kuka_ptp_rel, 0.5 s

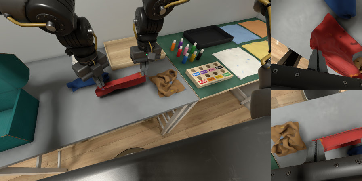R joints 123 20 -116 113 -63 28 -4, 460 -139 143, -9 4 -100, -10 99 5, 2. L joints 120 11 -109 112 -62 26 46, 438 54 144, -7 -6 -100, 55 -84 1, 2. Torso joints 628. Base. Head -14 55. Camera 120 -17 513, 56 -14 -82, -24 -97 0

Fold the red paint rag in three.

R: PTP_REL {A1 -4.39, A2 0.97, A3 -0.60, A4 12.21, A5 2.79, A6 -12.48, A7 9.67}
R: GRIP(4.2)
L: PTP_REL {A1 -4.72, A2 -2.93, A3 -0.11, A4 9.57, A5 1.41, A6 -11.05, A7 5.46}
L: GRIP(4.3)
SET_torso({t1 0.8})
